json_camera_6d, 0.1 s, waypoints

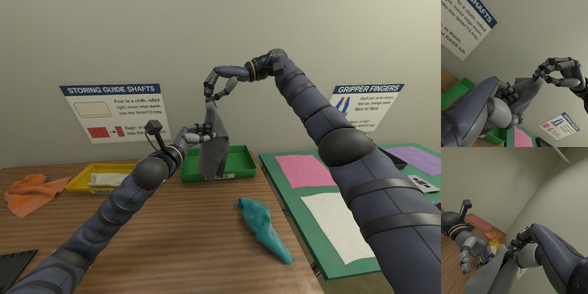R -30 -154 471, -57 73 38, -82 -45 -35, 0, tips 16 46 122, 23 57 126, 4 52 124, -13 49 121, -28 50 110. L -34 -51 484, 88 -23 41, 47 49 -73, 32, tips 15 -23 124, 21 -71 125, 4 -71 126, -13 -71 122, -28 -73 110. Base. Head 0 34. Camera 1386, 0 -83 -56
{"right": {"position": [-0.030, -0.154, 0.471], "rotation": [0.084, 0.513, -0.854, -0.817, -0.455, -0.354], "gripper": 0.000, "thumb": [0.016, 0.046, 0.122], "index": [0.023, 0.057, 0.126], "middle": [0.004, 0.052, 0.124], "ring": [-0.013, 0.049, 0.121], "little": [-0.028, 0.050, 0.110]}, "left": {"position": [-0.034, -0.051, 0.484], "rotation": [0.032, -0.839, -0.543, 0.473, 0.491, -0.731], "gripper": 0.032, "thumb": [0.015, -0.023, 0.124], "index": [0.021, -0.071, 0.125], "middle": [0.004, -0.071, 0.126], "ring": [-0.013, -0.071, 0.122], "little": [-0.028, -0.073, 0.110]}, "base": [0.000, 0.000, 0.000], "head": [-0.001, 0.594]}

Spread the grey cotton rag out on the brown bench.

{"right": {"position": [-0.029, -0.153, 0.471], "rotation": [0.084, 0.513, -0.854, -0.817, -0.455, -0.354], "gripper": 0.000, "thumb": [0.019, 0.070, 0.109], "index": [0.020, 0.037, 0.118], "middle": [0.004, 0.046, 0.121], "ring": [-0.013, 0.049, 0.122], "little": [-0.028, 0.051, 0.110]}, "left": {"position": [-0.034, -0.051, 0.484], "rotation": [0.032, -0.839, -0.543, 0.473, 0.491, -0.731], "gripper": 0.033, "thumb": [0.015, -0.023, 0.124], "index": [0.021, -0.070, 0.125], "middle": [0.004, -0.071, 0.125], "ring": [-0.013, -0.071, 0.122], "little": [-0.028, -0.073, 0.110]}, "base": [0.001, 0.000, 0.001], "head": [-0.001, 0.596]}
